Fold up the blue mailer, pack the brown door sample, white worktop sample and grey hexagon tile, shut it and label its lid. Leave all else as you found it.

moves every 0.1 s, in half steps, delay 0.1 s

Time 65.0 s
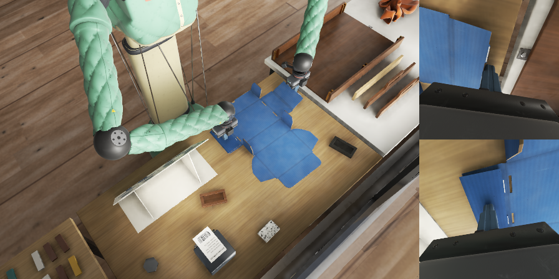C560 R498832441500600500581500559000e405720378 L588834506500600500581500558000e609701603

R496500501500500500505
hold
hold
hold
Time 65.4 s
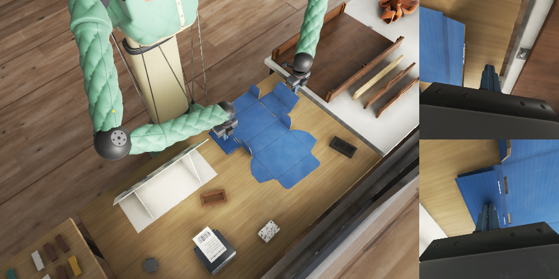C560 R498833441500600500581500559000e405720378 L588832506500600500581500558000e609700604

hold
hold
hold
R498502499 L490486497496500505540
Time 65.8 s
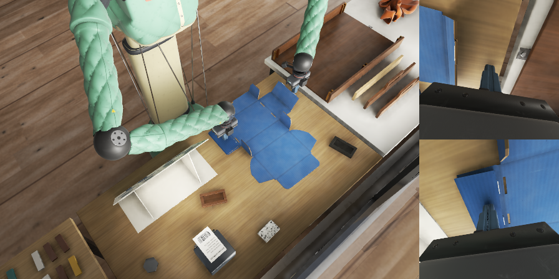C560 R498833441499600500581500559000e405720378 L588833506500600500581500558000e609700604

R497502501501498498500 L486478491493500508540
R497504501 L484474491493500510540
L484474491492498512513
L484472491490498512500
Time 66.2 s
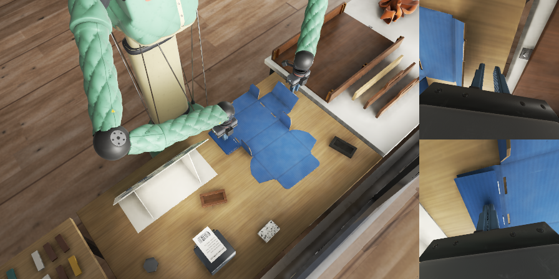C560 R498833441500600500580500560000e405720378 L586829505495600497581506558031e609699606

L484474491490500512460
L484474491492500512500
L484476491493500510500
L482484490496500507500
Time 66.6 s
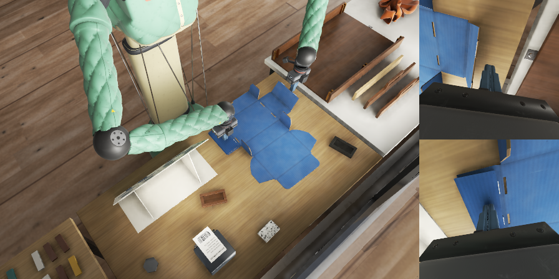C560 R498833441500600500580500560000e405720378 L583824503486599490580517558000e608696610

L477490487
L472486481504500495500
L465480477505500489500
L456482472508500488500e511514445
